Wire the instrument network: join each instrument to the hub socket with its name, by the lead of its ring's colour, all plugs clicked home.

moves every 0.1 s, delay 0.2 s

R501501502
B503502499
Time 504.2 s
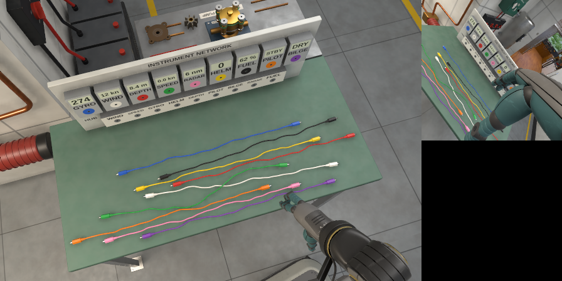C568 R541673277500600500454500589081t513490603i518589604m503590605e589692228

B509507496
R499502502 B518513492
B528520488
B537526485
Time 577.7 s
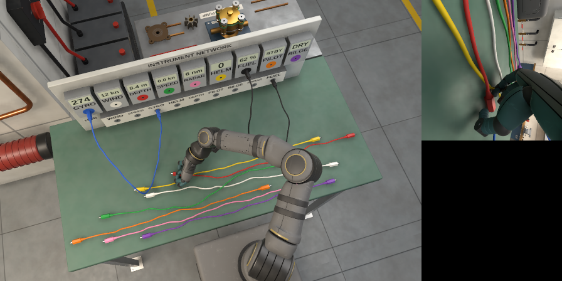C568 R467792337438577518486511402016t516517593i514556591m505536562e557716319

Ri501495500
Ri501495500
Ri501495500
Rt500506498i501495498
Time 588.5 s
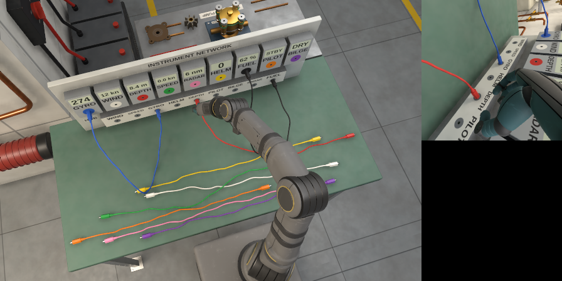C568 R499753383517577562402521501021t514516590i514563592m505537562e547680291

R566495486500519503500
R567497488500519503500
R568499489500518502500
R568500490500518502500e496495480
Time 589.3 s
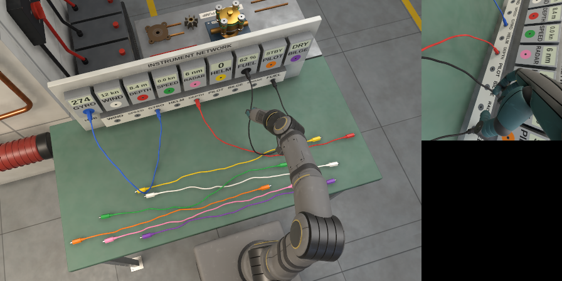C568 R543749373535578551410513542021t514516590i514563592m505537562e549674270

R568508494500518499500
R567510495501518499500
R566512496501518498500
R566515497501518498500
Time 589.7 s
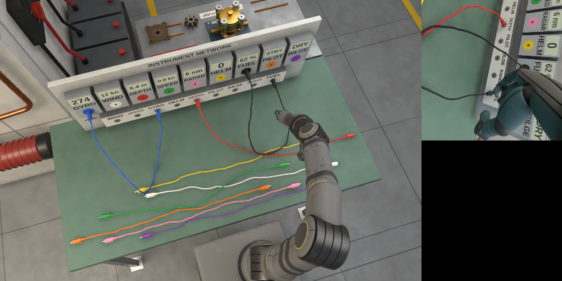C568 R566751371545578544421513559021t514516590i514563592m505537562e552674268

R565518498501518497500
R564522499502518497500
R562527499502518497500
R559533500502519496500
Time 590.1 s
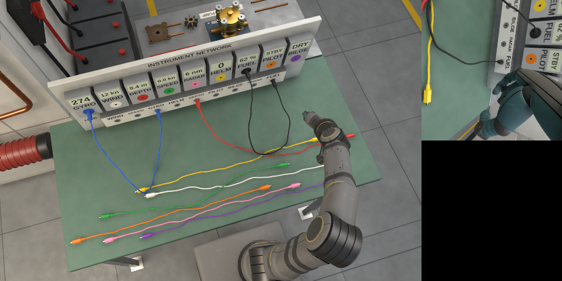C568 R588755369554577534435513575021t514516590i514563592m505537562e559677270

R556538501503519496500
R549544503503518496500
R541548504503517496500
R529547504502515496500
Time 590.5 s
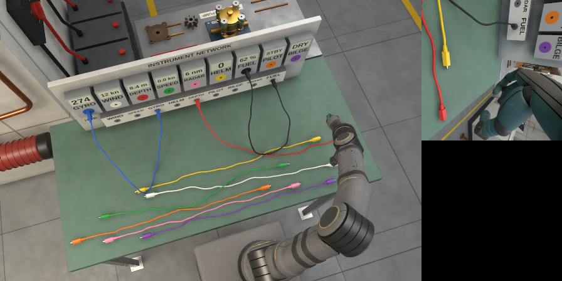C568 R609765369563574524453513587021t514516590i514563592m505537562e568682276

R519541504502512496500e519525521
R510531503502508497500
R505521502501505498500
R502512502
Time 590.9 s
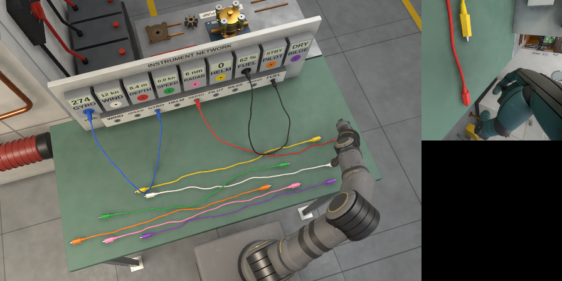C568 R621780369570570514469512594021t514516590i514563592m505537562e575691284

hold
hold
hold
hold
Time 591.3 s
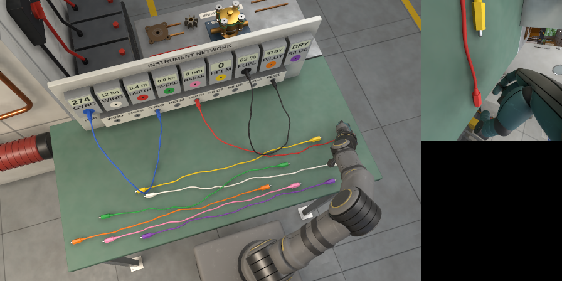C568 R622785370571569511474512596021t514516590i514563592m505537562e578694287

R502504502t501505500i501495500
R505508503
R506513504i500495500
R505515503i500495500
R503515502t500501500i500495500
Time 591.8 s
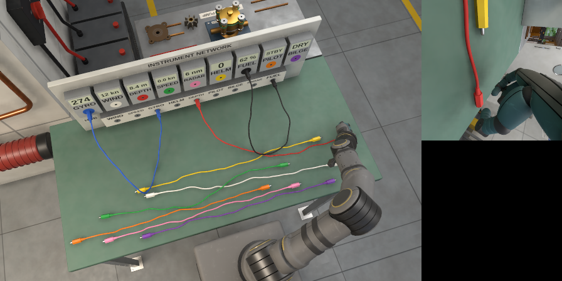C568 R623786371571569511474512596015t514520590i514558592m505537562e579695287

R502513502501499500500t500502500i501495500
R501510501t500503500i501495500
R500508500t500503500i501495500
Rt500504500i500495500
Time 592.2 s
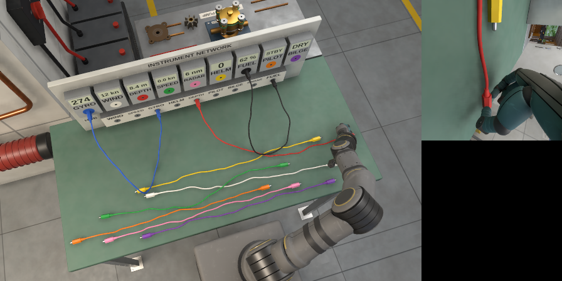C568 R624791371571569512473511596010t514522590i515553592m505537562e581699288

hold
Rt500502500i500499500
Rt501508496i502491495m500500499
Rt502518490i504483488m500500497
Rt504524484i506478481
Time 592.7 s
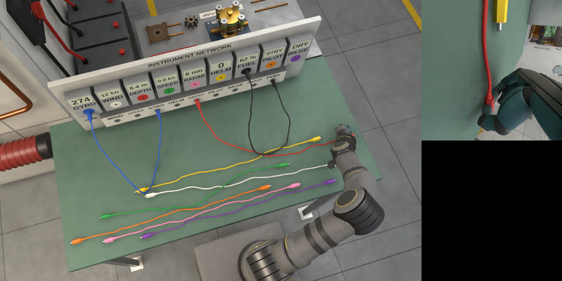C568 R624792371571569512473511596005t514525591i515549592m505537562e583700288

R499500500i505479483m500500497
R499497500499499501500t504525483i506477482m500500497
R496489499498497502500t503525483
R493478498496495503500t502522486i505480486m500500497
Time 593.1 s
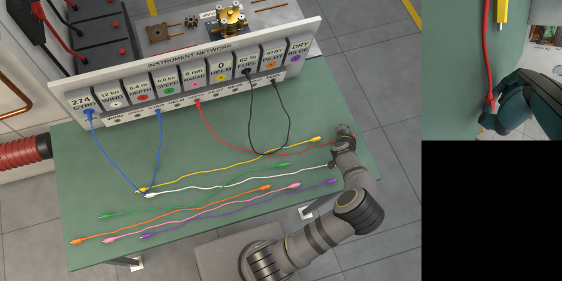C568 R625792371571569512473511596003t515527590i515548591m505537559e583700288

R484467497495492505500t500518488i504483488
R472459495493488508500t499514491i503487492m500500498
R460456493493486510500t498509494i502491495m500500498
R449457492492485510500t498505496i501495497m500500498
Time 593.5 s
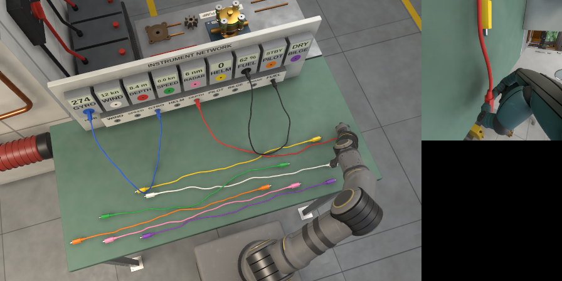C568 R622786371568572513468513594003t517527591i515547592m505537556e579695287

R443461492493485510500m500500498
R439466493494484510500t500507497i501494497m500501498
R437471493495484510500t501509496i502490495e469480485
R435475494495484510500t501514492i503486491
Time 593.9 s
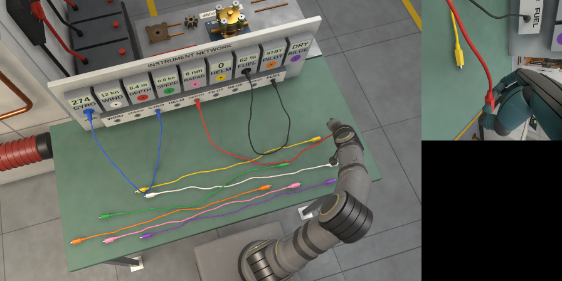C568 R607772369558580518451516586004t515526590i516548592m505537554e567683281

R433477495496484510500t502516491i502485490
R432479495497484510500t502517491i501485490
R432481496498484509500t502516492
R431483496499484509500i503485491
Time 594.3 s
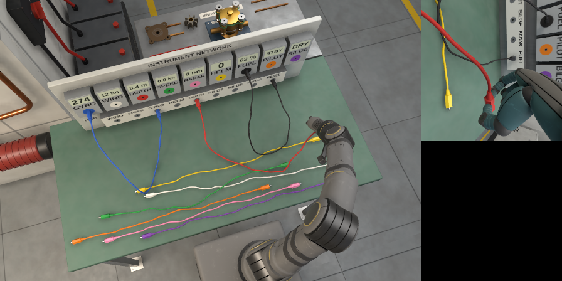C568 R585762367545587523435514575004t514526590i516547592m505538552e557677276

R431485497500484509500t502515493i503486492
R431486498501484508500t502513493i503487492
R431487498501484508500t501512494i502489493
R430488499502484507500t501511495i502490494
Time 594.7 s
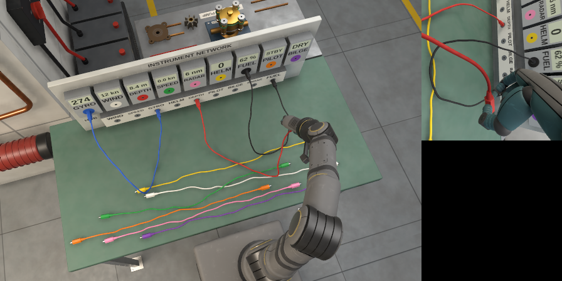C568 R562756365531591528421508561004t514526591i515547592m505538552e548674273

R430490499503484506500t501510496i502491495
R430490500503484506500t501508497i500493496
R430491500504484505500t501505498i499495497
R430492501504484504500t501504498i499496497m500500501
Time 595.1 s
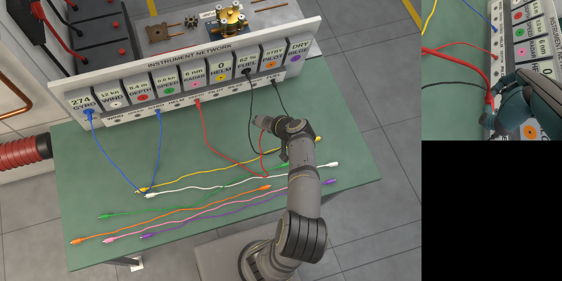C568 R538751365518592535411500546004t514526591i517547593m505538552e541672271

R430493501505484503500m500499502
R430493502505484503500t501505497i501495497
R430494502506484503500t501507497i501494497m500500501e512504515
R430494503506485502500t501508496i501493496
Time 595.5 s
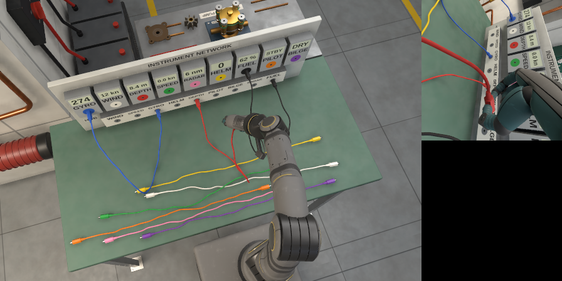C568 R514748366507591541404495529004t514526591i515547592m505538553e538672271

R430495504507485501500t501509496i501492496m500501499
R429496505507485500500t501511495i502490494
R429497506507486500500t501512494i502489493
R428498506507486499500t502514494i503488493
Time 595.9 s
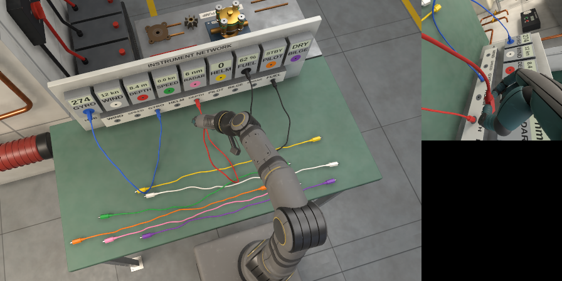C568 R490746367498588548401491511004t514526591i515547592m505538554e542674277

R429500507507486498500t502515493i502486492
R429502509508486498500t503516492i502485491
R435504510507487497500t502515492i503486491
R444506510507488497500t502513493i502488492
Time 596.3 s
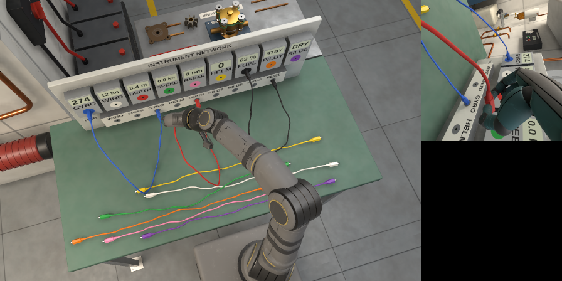C568 R466745369490584553400493493004t514526591i515547592m505538553e540678289

R459507509506489497500t502512494i502489493
R474508508505491497500t502510495i502490494
R487507507504494498500i500491495
Rt501508496i498492495
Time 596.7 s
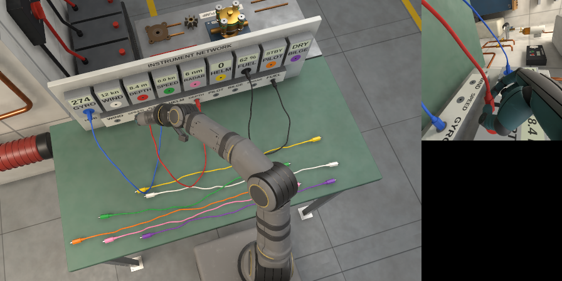C568 R446746372485580558402497478004t514526591i517547593m505538553e531685300

Rt501505498i497495497
Rt502505498i500495497
hold
Rm500499501
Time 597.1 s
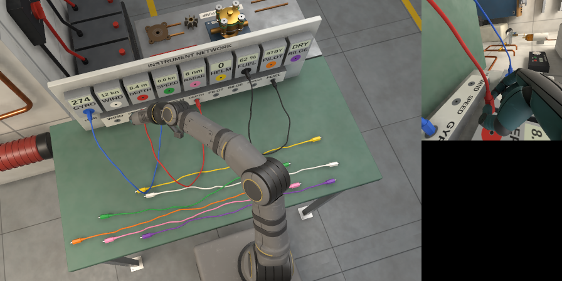C568 R443748374483578560404500473004t514526591i515547592m505538553e528687302

R500501501500499500500
R502501504501498500500t501506497
R504500510502496501500t500507497m500500499
R505500515503495501500
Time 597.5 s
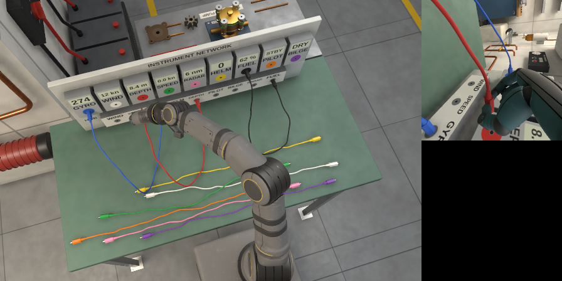C568 R443748374483578560404500473004t515526591i516547592m505537554e529687303

R504500518503495501500i501494497m500501499
R502501517503495501500t501507497
R501501514503496501500
R501501510
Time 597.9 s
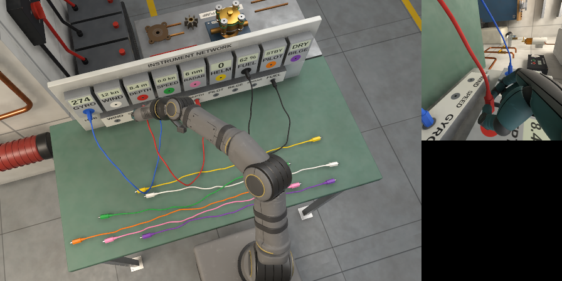C568 R444747378480577561405500468004t515526591i516547592m505537553e530690306

hold
hold
hold
R499500502
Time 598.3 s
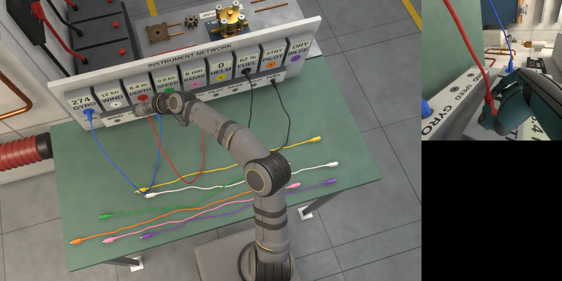C568 R444747382477575562406500465004t515526591i516547592m505538553e530693308

R499500503
R498501505
R498501505
R498501505
R499501504
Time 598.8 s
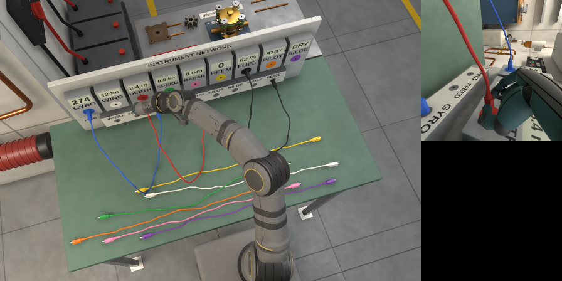C568 R444747383477575562406500465004t515526591i516547592m505538553e530693309

R500501504
Rt501509497i501492496
Rt500511496i501491495
Rt501512495i502489494
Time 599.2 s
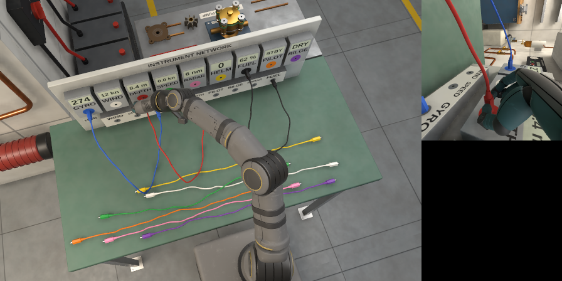C568 R443747384477575562406500465004t516526591i516547592m505538553e529694310

R500501501t501513494i502488493
Rt501514493i503488492
R501501503t501521488i504482487
R502501506t503526482i506477480
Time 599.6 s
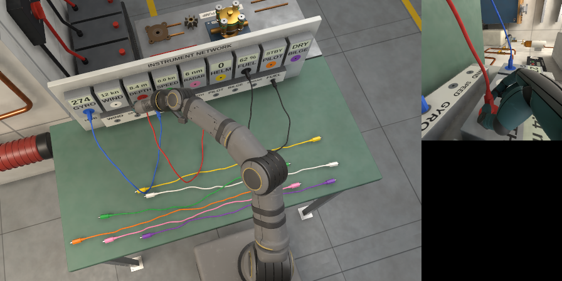C568 R443747384477575562406500465004t516526591i515547592m505538553e529694310

R501501508t503527482
R500501510t503527481i506476479
R500501511
R502501512
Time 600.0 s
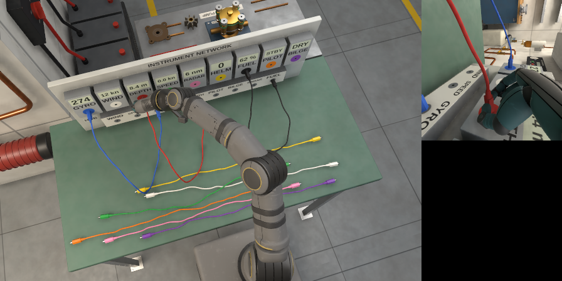C568 R443747385477575562406500465004t517526591i516547592m505538553e529695310

R502502512
R502501512
R502501513
R502502512
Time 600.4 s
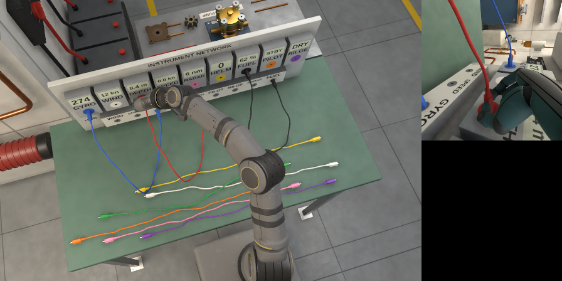C568 R443747386477575562407500464003t518527591i516547592m505538553e528696311

hold
hold
R503502508t499515492i503486491
R504502505t500500501i500499500
R505502504t500499500i500501500
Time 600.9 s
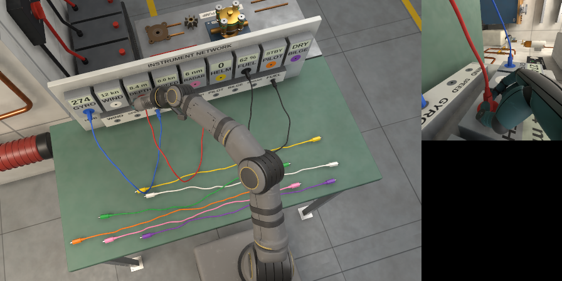C568 R443747386477575562407500464003t519527591i516548592m505538553e527697311

R505502502t500497500i500501500
R504502500t500496500i500501500
R503500500t500496500i500500499
R502497500t498492501i500507498m500499503
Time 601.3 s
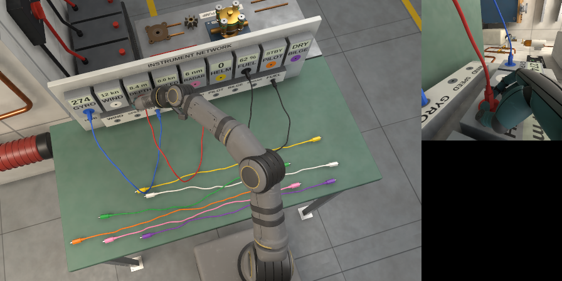C568 R443747387477575562406500465006t520526591i515551593m505538553e528696311

R502493499t496496500i499508498m500498506
R502487498i499507498m500498506
R501482496t496501499i499502499m500500506
R501481496i500499500
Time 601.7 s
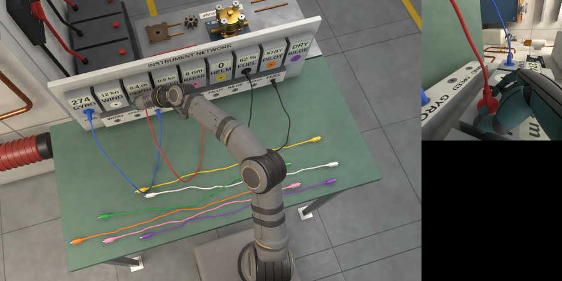C568 R444745387477575562406500465015t517520591i514558591m505536557e529695311

R501482497m500501503
R501488498
Rm500500501
hold
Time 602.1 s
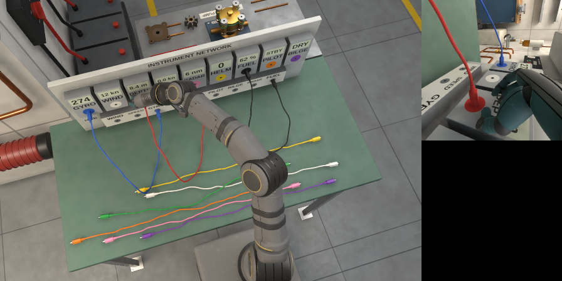C568 R444739386477575562406500465014t514521590i514559591m505537562e529693308

hold
hold
R501499496500497500500t499494500i499505500
R500496490501493500500
R498494478501487500500
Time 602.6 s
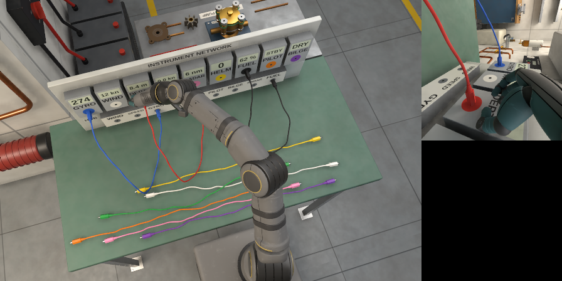C568 R444738385477575562406500465014t514521590i514558591m505537562e529692308

R494494465502483500500t500498500
R488497451502480500500
R483500441502479500500
R480504436502479499500
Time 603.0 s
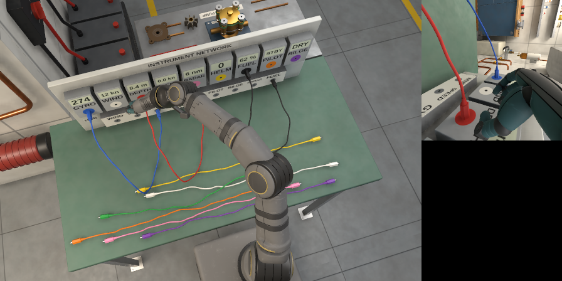C568 R443736377468574559412501452022t513516590i513563591m505537562e531691307

R479508435502479499500
R478512435502479500500e500493492
R477515436501479500500
R476519437501479500500
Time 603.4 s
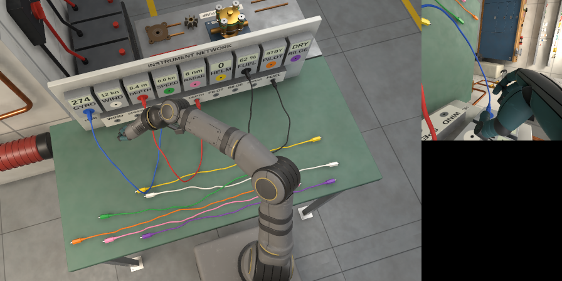C568 R436737356455573552426503432022t514516590i513563591m505537562e534687303

R476522438502479500500
R476526440502480500500
R477529441502480500500
R477535445502480500500
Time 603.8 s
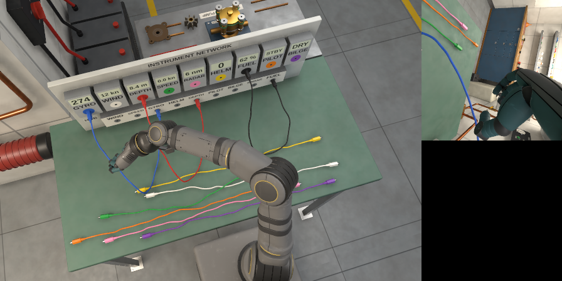C568 R427743335444571542445505417022t514516590i513563591m505537562e533687302

R477539447502479500500
R478546452502480500500
R479551457502480500500
R481557465503481501500
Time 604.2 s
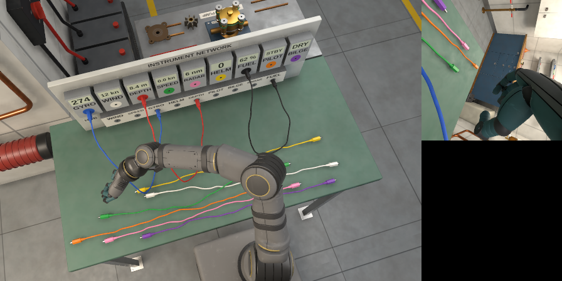C568 R419755316435571529466507406022t514516590i513563591m505537562e528691307

R483560473503482501500
R488556482502486501500
R491548489501489500500
R495534494501493500500
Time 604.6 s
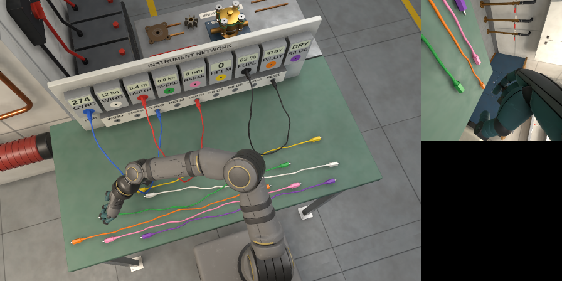C568 R412773304430569517487510401022t514516590i513563591m505537562e519702313

R497523498501495500500
hold
hold
hold
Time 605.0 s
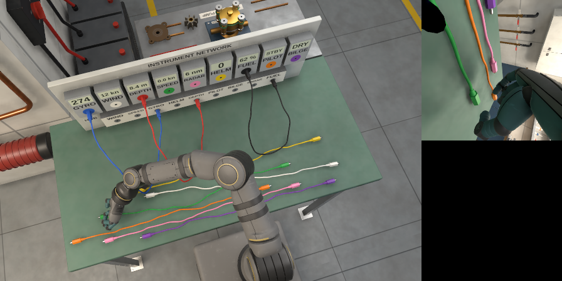C568 R410784301429569511495511401022t514516590i513563591m505537562e513712317

hold
R497505500500501500500t500503500i500497500
R494509499t501505500i501495500
R493513498500501500500
R494515498500501500500i500495500
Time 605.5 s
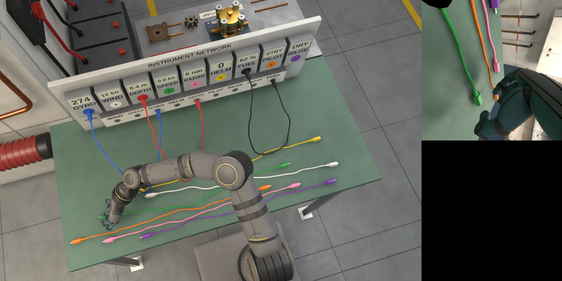C568 R409785301429569511495511401020t514517590i514562591m505537562e512713317

R496515499500502500500t500502500i500495500
R497513499i501495500
R499510500t500502500i501495500
R500508500t500503500i500495500
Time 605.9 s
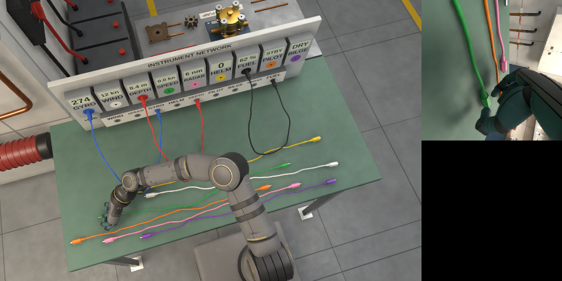C568 R407790301429569512494511401013t514521590i514556591m505537562e510716317

Rt500504500i500495500
Rt500504500i500495500
Rt500504500
Rt500499500i500499500
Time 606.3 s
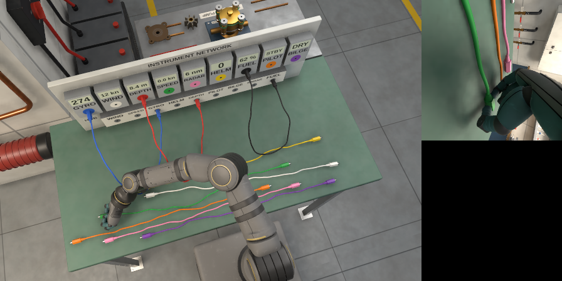C568 R407792301429569513493511401007t514524590i515551591m505537562e509718317

Rt501508496i502491495m500500499
Rt503518489i504483488m500500497
R501501501t503524484i505479483
R501497501t503523485m500500497
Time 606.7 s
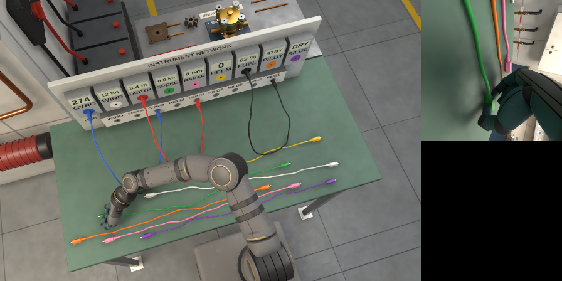C568 R407792301429569513493511401004t514526590i516548591m505537562e509718317

R501490501t503524484i505478483m500500497
R502479501501500501500t502523485i505479485e505483496
R502465500501500502500t501519488i504481488m500500497e508476494
R502450500501500503500t500515491i503485491e512468491
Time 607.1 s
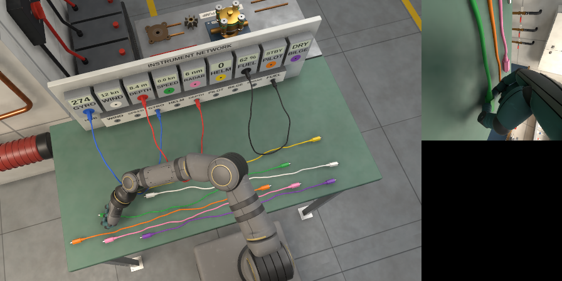C568 R407790301429569513493511401003t517527591i516548591m505537558e509717317

R500440499502499504500t499511493i502489494m500500498
R498434498503500506500t498507495i501493496m500500498
R494433496504499509500t498506496m500500498
R491433495505500512500t499505497i499494496m500500498
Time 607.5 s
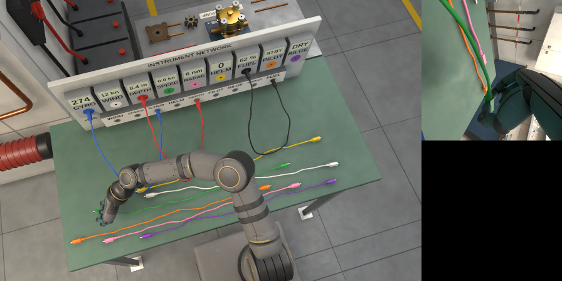C568 R407773301426566514493513401003t516527591i517548592m505537555e513707314

R487435495507501514500t501508496i502492495m500501498
R484438493508502516500t501512494i502489493
R480439492508504516500t502515492i503487491
R477439491507506513500t502517490i502484489
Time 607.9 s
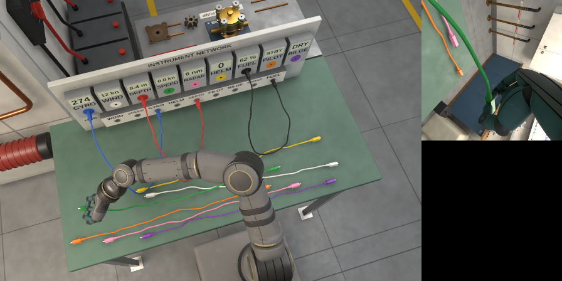C568 R404750300418555518490519402004t514526590i516548591m505537553e518698310

R475438492505508509500t503519489i501483487
R474437491504509504500i503482487
R475436491502508501500t503518489i503483488
R477436491501507499500t503516491i503485490
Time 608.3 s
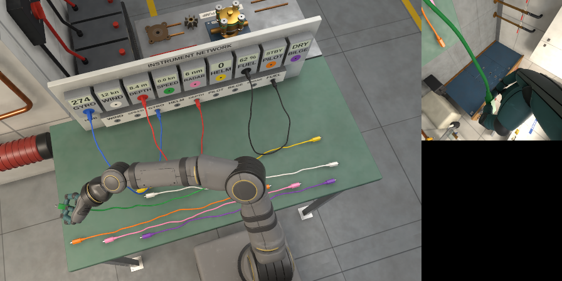C568 R396729297414542528481524405004t514527590i516548591m505538552e518691304

R480442493500506498500t502512494i502489493m500500499
R484452494t501509496i501491495
R493468501499504497500t501511495i502490494
R506486510498504494500t501512494i502489493m500500501
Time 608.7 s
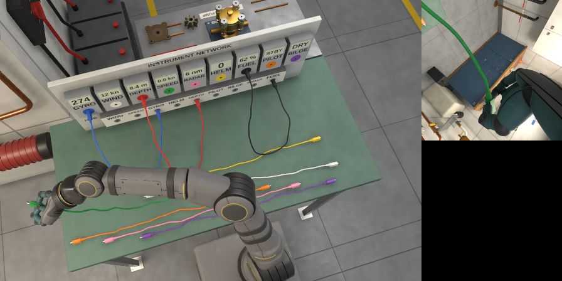C568 R388709295417543535474526407004t515527591i515548592m505538552e511686293

R521500523497506490500t502513493i503488492
R534509534497508486500t501509495i501491495
R542514542496511484500t500507497i499493496
R545515545497512482500t501509496i502491495
